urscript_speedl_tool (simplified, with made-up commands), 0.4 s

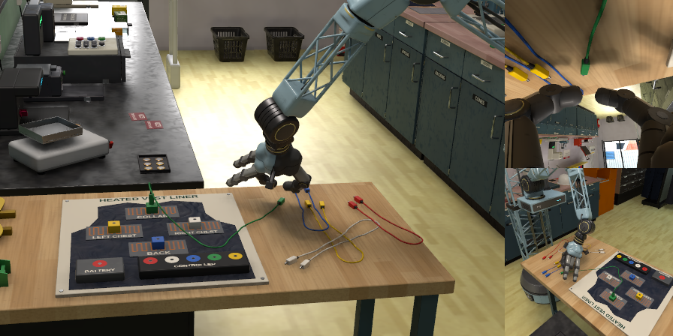R 100 789 1906, 9 82 56, -96 -9 28, 15, tips 0 -20 158, 30 124 157, 0 18 160, -30 125 157. Base. Camera 1701, 1 36 93, 100 -4 0

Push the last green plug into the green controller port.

speedl(in_tool([0.033, -0.009, 0.045, 0.11, -0.02, 0.17]), a=5)
rq_move(230)
set_thumb([0.000, 0.000, 0.000])
set_index([0.000, 0.000, 0.000])
set_middle([0.000, 0.000, 0.000])
set_ring([0.000, 0.000, 0.000])
set_base([0.000, 0.000, 0.000])
